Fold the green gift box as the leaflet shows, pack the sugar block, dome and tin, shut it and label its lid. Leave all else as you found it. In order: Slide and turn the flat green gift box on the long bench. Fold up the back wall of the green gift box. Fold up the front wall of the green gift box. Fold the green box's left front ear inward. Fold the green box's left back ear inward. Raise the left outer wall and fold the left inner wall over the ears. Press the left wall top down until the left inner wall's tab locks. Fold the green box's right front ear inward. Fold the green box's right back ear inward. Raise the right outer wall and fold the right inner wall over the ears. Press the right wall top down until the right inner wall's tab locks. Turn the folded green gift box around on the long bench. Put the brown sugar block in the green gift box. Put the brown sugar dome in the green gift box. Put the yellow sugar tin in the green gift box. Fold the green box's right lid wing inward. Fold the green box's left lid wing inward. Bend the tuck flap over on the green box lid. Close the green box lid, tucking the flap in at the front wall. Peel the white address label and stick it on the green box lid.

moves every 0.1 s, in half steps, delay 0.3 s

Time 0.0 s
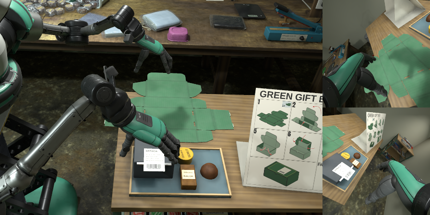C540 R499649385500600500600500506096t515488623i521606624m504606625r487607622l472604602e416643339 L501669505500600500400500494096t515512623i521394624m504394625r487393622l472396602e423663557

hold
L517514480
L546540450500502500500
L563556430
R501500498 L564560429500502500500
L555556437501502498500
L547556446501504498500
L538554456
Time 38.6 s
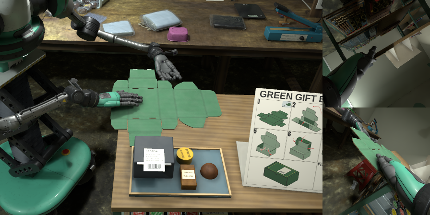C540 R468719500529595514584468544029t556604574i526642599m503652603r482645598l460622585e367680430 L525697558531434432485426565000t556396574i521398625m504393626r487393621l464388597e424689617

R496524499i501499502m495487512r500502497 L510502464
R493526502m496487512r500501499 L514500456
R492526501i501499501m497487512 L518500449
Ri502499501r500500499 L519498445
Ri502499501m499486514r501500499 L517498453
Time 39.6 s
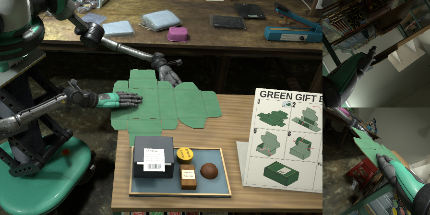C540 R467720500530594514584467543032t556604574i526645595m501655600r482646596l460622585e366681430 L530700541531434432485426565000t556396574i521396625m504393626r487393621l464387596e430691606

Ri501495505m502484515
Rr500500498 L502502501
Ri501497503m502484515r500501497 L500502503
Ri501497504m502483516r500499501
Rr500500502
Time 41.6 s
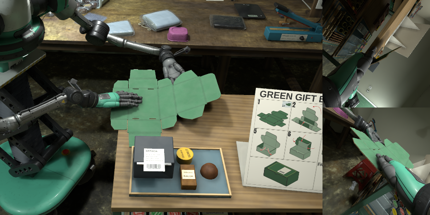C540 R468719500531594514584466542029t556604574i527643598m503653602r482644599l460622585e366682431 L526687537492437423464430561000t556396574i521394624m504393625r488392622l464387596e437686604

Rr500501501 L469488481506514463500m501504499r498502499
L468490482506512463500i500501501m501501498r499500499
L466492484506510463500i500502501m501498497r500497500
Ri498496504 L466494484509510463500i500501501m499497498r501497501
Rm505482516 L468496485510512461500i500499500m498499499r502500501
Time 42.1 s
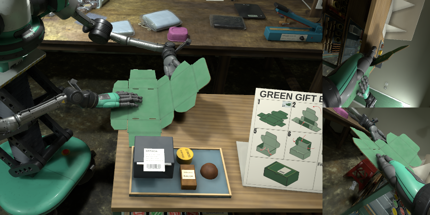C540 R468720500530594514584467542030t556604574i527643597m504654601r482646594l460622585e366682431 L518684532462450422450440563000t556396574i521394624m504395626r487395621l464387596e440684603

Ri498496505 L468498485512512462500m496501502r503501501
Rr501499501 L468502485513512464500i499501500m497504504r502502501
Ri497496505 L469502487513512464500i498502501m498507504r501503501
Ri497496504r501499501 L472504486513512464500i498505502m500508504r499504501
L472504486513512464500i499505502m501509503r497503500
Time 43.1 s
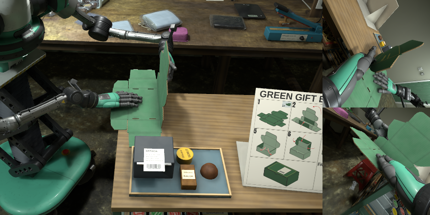C540 R468720500530594514584467542030t556604574i527643597m504654602r482645597l460622585e366682431 L502684526432504427430471565000t556396574i520398625m504398628r487396622l464387596e440682608

Rm506484515 L476508485512514465500m498493498
L478510483515514465500m497497501e505488510
L480510483515516465500i501501500m499503503e508488509
L481512486513516466500m501505503
L481514486515516468500i502501500m501504501
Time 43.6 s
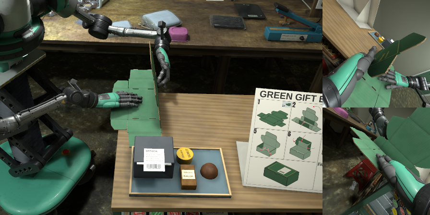C540 R468720500530594514585467542030t556604574i527643597m504654602r482645597l460622585e366682431 L496687523431534436429486569000t556396574i521394624m504389622r488393621l465388596e439681610

L482512487515516468500i502496499
R496524499496498510500r500498503 L484514488515516468500i501493498m500501500
R496526499 L482516487516514466500i500493497
R497526500498500509500m506483514 L482518487518512468500i499495498m501502501
R497526500496500507500r500498502 L484520488516512469500i499500500m501503502
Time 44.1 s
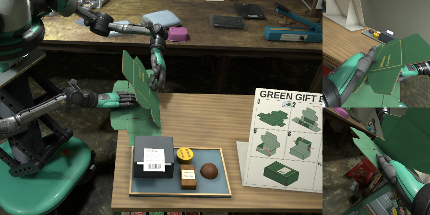C540 R467720500530594514585467542030t556604574i527643597m504654602r482645597l460622585e366682431 L492690521438562451436497577000t555396574i522397625m504393625r488393621l464386595e441679612

R496526499r500499501 L488528490515512473500i499503501m502505503
Rm506483515 L489538488516512479500i499504502m502507503
Rm506482515r501498502 L489546488519512482500i500504501m501511503
Rm506481516 L486550488519514485500i499507502m499513503
L487546491517510493500i499509503m497515503
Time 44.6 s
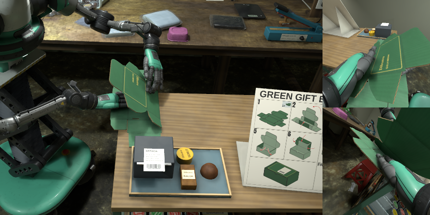C540 R468720500533593515584464541030t556604574i526643597m504653601r482645597l460622585e364683431 L489694519457583466444505583000t555396574i521391623m504390625r488393621l464386595e441677614

Rm506482516 L487544494i499506502m495514502
Lm495514502
Ri498496505r501498503 Li500504501m494514502
Rm506481517 Li501503501m495513502
Ri498496505 Li502502501m497512503
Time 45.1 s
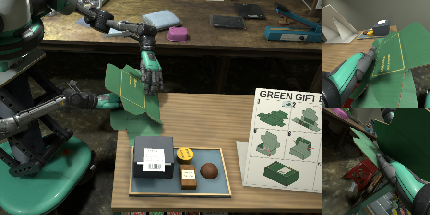C540 R468720500533593515584464541030t556604574i526643597m504653601r482645597l460622585e365683431 L490696517471591471449511585000t555396574i520395625m505393625r488393621l464386595e441677614

Rr500499501 Li504498500m500511503
Ri498497504r500499501 Li504498499m503511503
Ri498496505 L487542497515506513500i504498499m506511503
Ri498495506r501498502 Li502498499m507513502
Ri498493508 Li500496498m508514502
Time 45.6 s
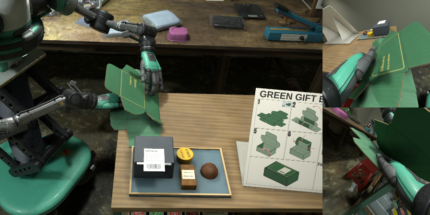C540 R468720500533593515584464541030t556604574i526644597m504654602r482645597l460622585e364683431 L490697517471591471449511585000t555396574i521394624m501393625r487393621l464386595e441677615

Rr501498502 L482538493i496495498m507516502
Ri499497503m507482516r501498502 Li492495498m506516502
Li491499499m503514502
Ri499498502r500499501 Li497503501m500512503
Ri499498501 Li502504502m498510504
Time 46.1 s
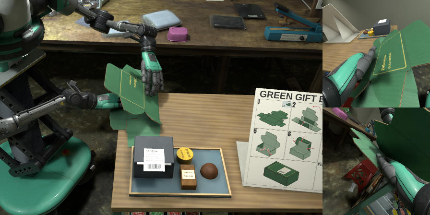C540 R468720500534593516583463541029t556604574i526643598m504652603r483644598l460622585e364683431 L491697518470591471448510585000t555396574i523391623m506392624r488393621l464386595e441677615

Ri499499501m507484514 Li503504502m496507505
Ri499499500 Li504505502m495507504
Ri499499500 Li506509503m495507504
Ri499499500 Li508512504m497510504
Ri498499499m506484513r499500500 Li508508503m500512504
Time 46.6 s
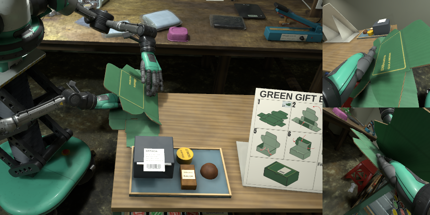C540 R467720500534593516583463541029t556604574i527642599m504652603r483644598l460622585e364683431 L490697518470591472448510585000t555396574i518390622m504390623r488393621l464386595e441677615

Rm506485513 Li508507503m502516503
Ri498495502 Li508507503m503516503
Ri499497501 Lm504516503
Li505509503m504516503
Li503509503
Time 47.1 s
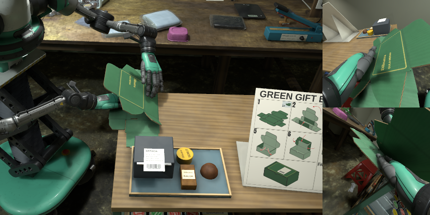C540 R467720500534593516583463541030t556604574i527643596m504653602r482645597l460622585e364683431 L490698518470591472448509585000t555396574i522390622m502387625r488393621l464386595e441677614

Li501508503m503516503
Ri500499502 Li500507503m502516503
Li498507502m501516503
Ri500499503 Li497509503
Ri500498503 Li498510503
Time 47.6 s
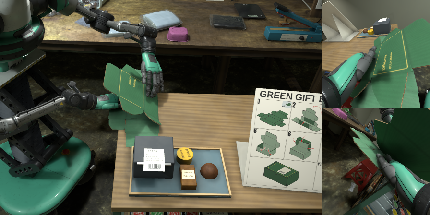C540 R467720500534593515583463541029t556604574i526642596m505653602r482645597l460622585e364683431 L491698518470591472448509585000t555396574i523390623m505387625r488393621l464386595e441677614

Ri500497504 Li499513504m503516503
Li501515505m504516503
Ri500498503r500499502 Li502514504m505516502
Ri500497504m505485514 Li503513504m506516502
Ri500497504 Li504516505m507517502
Ri500498503r500497503 Li504513504
